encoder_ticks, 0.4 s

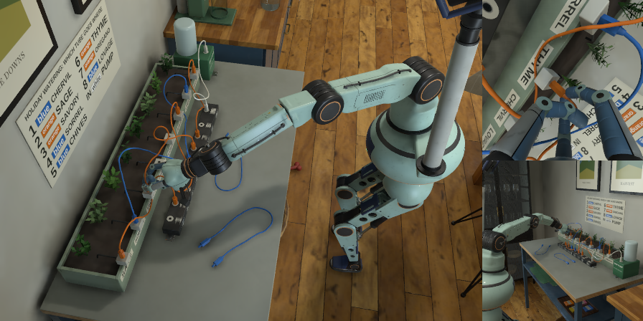R joints -36 70 32 -60 29 65, 757 453 961, 83 14 -54, 53 13 84, 19, tips 0 27 105, 7 9 143, -9 10 143. Torso joints 275. Base. Camera 337 1204 2072, 11 -63 -77, -98 -18 1
1637,2847,2412,1369,2375,2784,19,0,27,105,7,9,143,-9,10,143,275,0,0,2048

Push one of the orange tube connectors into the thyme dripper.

1637,2838,2414,1391,2384,2759,0,0,27,103,-5,-2,134,5,-2,134,275,0,0,2048
